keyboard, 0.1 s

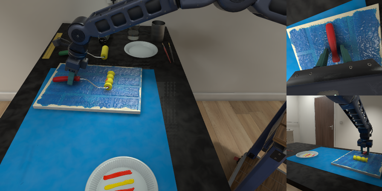R -271 501 664, -32 95 0, 2 0 100, 38. Camera 541, 4 66 75, 100 -6 0

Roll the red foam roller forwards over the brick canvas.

> x38
